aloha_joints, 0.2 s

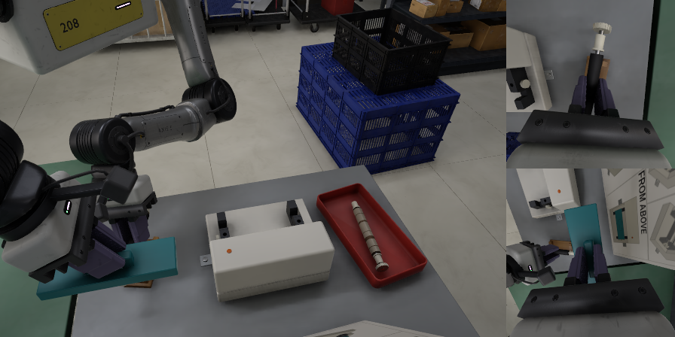R joints 18 50 -6 127 -112 98 -6, 432 -317 227, 30 30 -91, 71 -71 0, 13. L joints 30 -12 -74 96 9 -97 18, 330 -222 84, 35 -23 -91, -85 -49 -20, 17. Torso joints 383. Base. Camera 713 -423 583, -41 62 -67, 84 55 -1
[0.527, -0.214, -1.294, 1.679, 0.161, -1.697, 0.309, 0.18, 0.306, 0.878, -0.113, 2.216, -1.956, 1.708, -0.102, 0.14, 0.383, 0.000, 0.000, 0.000]

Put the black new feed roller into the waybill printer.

[0.585, -0.209, -1.240, 1.767, 0.244, -1.779, 0.228, 0.00, 0.308, 0.878, -0.115, 2.215, -1.956, 1.709, -0.101, 0.00, 0.383, 0.000, 0.000, 0.000]
